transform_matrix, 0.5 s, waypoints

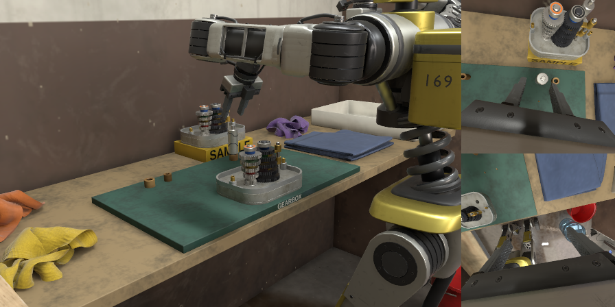R 280 -270 1139, 0 0 -100, 0 -100 0, 110. L 570 -45 977, 49 -8 -87, -16 -99 0, 47. Base. Camera -356 856 1228, 69 -66 -28, -70 -72 -3
right matrix: 1.000 -0.001 0.000 0.280 -0.001 -1.000 0.000 -0.270 0.000 0.000 -1.000 1.139; gripper: 0.110
left matrix: 0.858 -0.164 0.487 0.570 -0.142 -0.987 -0.081 -0.045 0.493 0.001 -0.870 0.977; gripper: 0.047
base: 0.000 0.000 0.000

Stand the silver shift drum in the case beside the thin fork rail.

right matrix: 1.000 -0.001 0.000 0.280 -0.001 -1.000 0.001 -0.270 0.000 -0.001 -1.000 1.139
left matrix: 0.849 -0.195 0.491 0.593 -0.170 -0.981 -0.096 -0.062 0.500 -0.002 -0.866 0.962
